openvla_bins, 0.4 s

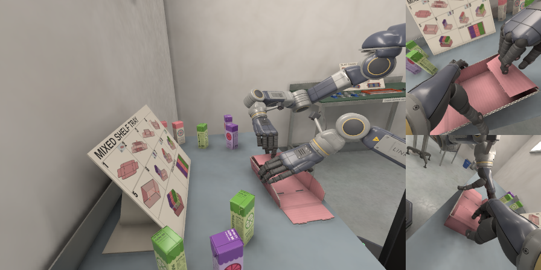R 256 69 732, 9 98 18, 8 18 -98, 19, tips 15 24 124, 15 72 126, 7 44 74, -10 40 66, -22 39 60. L 270 130 633, 1 75 66, 99 -8 8, 96, tips 14 36 106, 21 -130 107, 4 -130 108, -12 -131 104, -31 -124 84. Base. Camera 1293, -7 -93 -37

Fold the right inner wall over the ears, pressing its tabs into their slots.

130 143 135 201 121 132 51 128 128 128 129 127 128 128 128 128 128 128 128 128 128 128 128 128 128 128 128 128 255 128 128 128 128 128 128 128 128 128 128 128 128 128 128 128 128 128 128
